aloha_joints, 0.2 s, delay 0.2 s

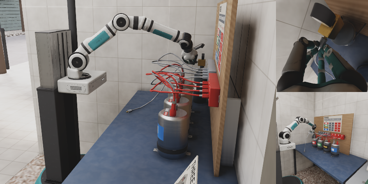R joints -16 42 68 51 54 111, 743 359 289, 18 71 -68, -43 -56 -70, 8, tips 0 -23 145, 11 1 152, 1 3 148, -8 6 146, -17 -9 146. Torso joints 605. Base. Camera 792 -1509 635, -22 93 -29, 97 23 0
[-0.274, 0.739, 1.187, 0.894, 0.948, 1.933, 0.05, 0.000, -0.023, 0.145, 0.011, 0.001, 0.152, 0.001, 0.003, 0.148, -0.008, 0.006, 0.146, -0.017, -0.009, 0.146, 0.605, 0.000, 0.000, 0.000]

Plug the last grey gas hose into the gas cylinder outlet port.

[-0.264, 0.801, 1.077, 0.875, 0.988, 1.973, 0.15, 0.000, -0.002, 0.133, -0.033, 0.011, 0.117, -0.019, -0.028, 0.119, 0.014, -0.020, 0.119, 0.014, 0.004, 0.122, 0.605, 0.000, 0.000, 0.001]
